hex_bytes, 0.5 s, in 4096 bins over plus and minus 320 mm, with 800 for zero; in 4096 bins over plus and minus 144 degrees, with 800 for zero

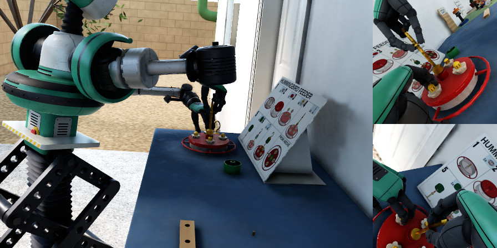R 111 319 1319, 1 100 2, 88 -2 48, 10, tips 14 35 124, 23 59 125, 6 60 124, -10 41 56, -22 41 51. L 98 427 1396, 25 86 -44, -41 51 76, 64, tips 15 -11 124, 24 -89 125, 6 -90 125, -10 -43 56, -22 -42 50. Base. Camera 463, 2 27 96, 100 -7 0

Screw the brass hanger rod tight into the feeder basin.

7F48018027FE7E7B7EFFF8008008008008008008008008008008008008008008008008008008008008007FD800800800800800800800800800800800800800800800800800800
